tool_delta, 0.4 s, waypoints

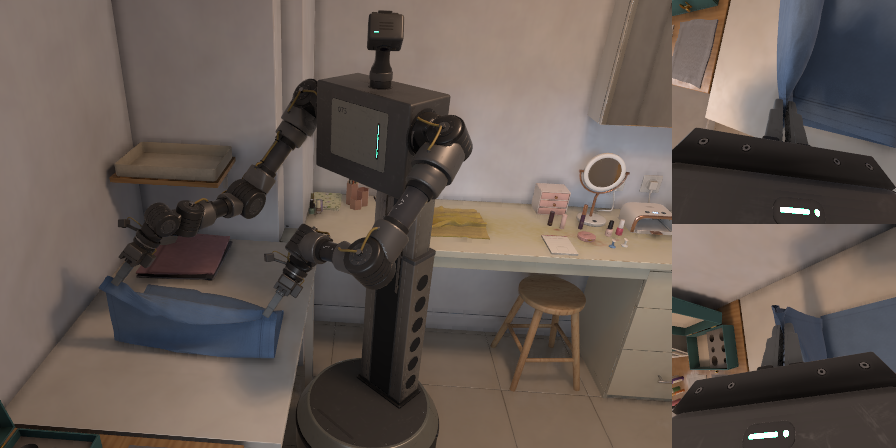R -571 826 1232, -58 76 -30, 2 37 93, 4. L -165 920 1230, -53 74 -41, 3 50 86, 5. Base. Camera 1062, 1 46 89, 100 -3 0

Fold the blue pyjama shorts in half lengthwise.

R487534518499498500496 L495518507500500501499 B500500500
